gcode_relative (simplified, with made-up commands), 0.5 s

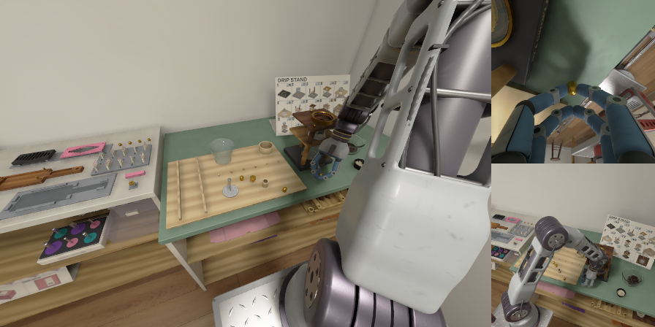R 641 -249 848, -17 30 -94, -87 -50 0, 11, tips 19 -14 146, 18 13 146, -18 5 144, -18 -6 143. Head -18 43. Camera 315 164 1313, 70 -23 -68, -31 -95 0

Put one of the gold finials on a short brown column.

G91 G1 X0.7 Y0.0 Z110.9 A0.0 B0.0 C0.0 S0.0
M100 (thumb) 0.0 0.6 1.0
